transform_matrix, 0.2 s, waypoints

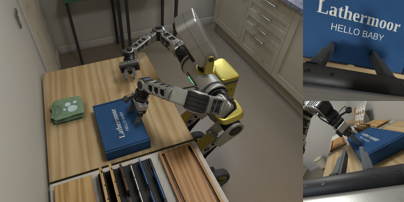R 400 -165 140, 26 97 -5, 95 -26 -17, 30. L 453 62 80, 35 0 -94, 0 -100 0, 90. Base. Camera 628 894 1052, -22 -66 -71, -94 33 -2
right matrix: 0.173 0.951 0.258 0.400 0.001 -0.262 0.965 -0.165 0.985 -0.167 -0.046 0.140; gripper: 0.030
left matrix: 0.938 0.002 0.347 0.453 0.002 -1.000 0.000 0.062 0.347 0.001 -0.938 0.080; gripper: 0.090
base: 0.000 0.000 0.000

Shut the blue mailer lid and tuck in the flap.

right matrix: 0.199 0.941 0.273 0.400 0.001 -0.279 0.960 -0.165 0.980 -0.191 -0.056 0.141; gripper: 0.041
left matrix: 0.938 0.002 0.347 0.453 0.002 -1.000 0.000 0.062 0.347 0.001 -0.938 0.081; gripper: 0.093
